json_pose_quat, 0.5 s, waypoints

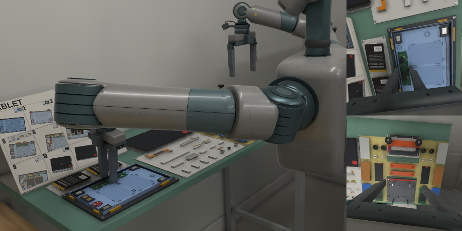R 512 -510 202, 0 0 -100, -25 -97 0, 128. L 607 270 18, 13 -2 -99, -98 17 -13, 37. Base. Camera -238 1055 548, 57 -77 -29, -82 -57 -8
{"right": {"position": [0.512, -0.510, 0.202], "rotation": [0.000, -0.992, 0.128, 0.000], "gripper": 0.128}, "left": {"position": [0.607, 0.270, 0.018], "rotation": [0.041, -0.643, 0.763, -0.049], "gripper": 0.037}, "base": [0.000, 0.000, 0.000]}

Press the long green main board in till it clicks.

{"right": {"position": [0.513, -0.510, 0.201]}, "left": {"position": [0.608, 0.270, 0.026], "rotation": [0.000, -0.642, 0.767, 0.001], "gripper": 0.000}}
